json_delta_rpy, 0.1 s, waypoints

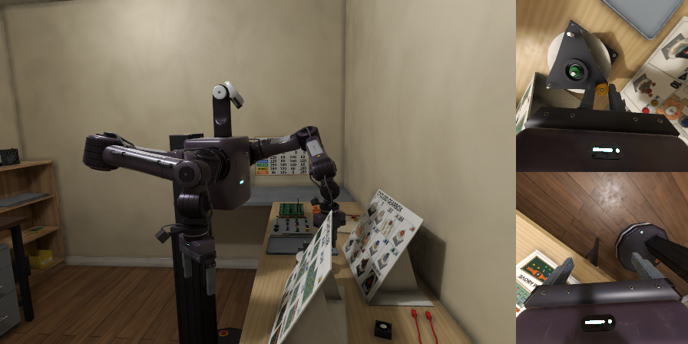R 161 -466 145, 0 0 -100, -84 55 0, 110. L 468 -37 100, 0 0 -100, 79 61 0, 24. Base. Camera 536 -1143 545, -28 95 -15, 96 28 -3

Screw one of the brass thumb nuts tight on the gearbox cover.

{"right": {"position": {"x": 0.3, "y": -0.1, "z": -0.1}, "rotation": {"roll": 0.6, "pitch": -0.2, "yaw": 0.6}}, "left": {"position": {"x": 0.0, "y": 0.7, "z": 0.7}, "rotation": {"roll": 0.0, "pitch": -0.2, "yaw": -28.8}, "grip": 0.00}, "base": {"forward": -0.2, "left": -0.5, "turn_left": 0.0}}
